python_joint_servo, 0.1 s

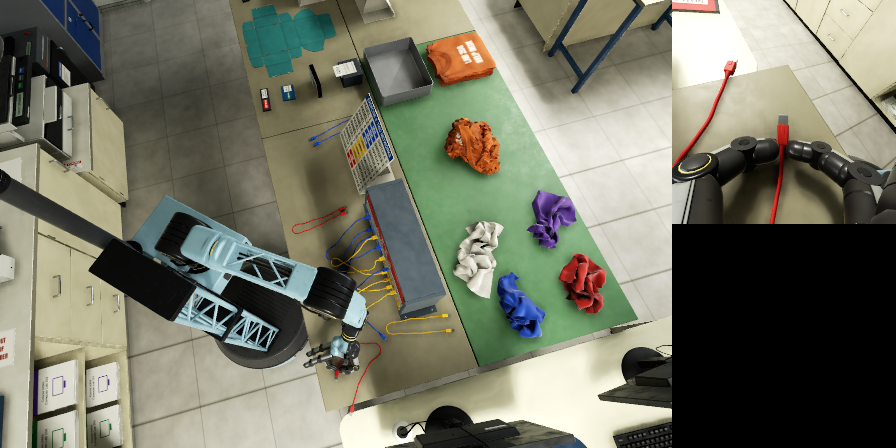R joints 84 74 3 103 93 -49 75, -54 -568 24, -72 -7 -69, -25 96 15, 6, tips 0 -17 159, 30 126 155, 0 12 161, -30 126 155. Torso joints 740. Camera -26 -639 1659, 30 22 -93, 48 -88 -5
arm.servo_j([1.468, 1.296, 0.055, 1.806, 1.621, -0.858, 1.305])
arm.gripper.move(0.006)
arm.move_thumb(0.000, -0.017, 0.159)
arm.move_index(0.030, 0.126, 0.155)
arm.move_middle(0.000, 0.012, 0.161)
arm.move_ring(-0.030, 0.126, 0.155)
torso.move(0.740)

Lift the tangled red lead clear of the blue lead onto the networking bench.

arm.servo_j([1.484, 1.302, 0.065, 1.782, 1.672, -0.871, 1.284])
arm.gripper.move(0.000)
arm.move_thumb(0.000, -0.007, 0.152)
arm.move_middle(0.000, -0.003, 0.151)
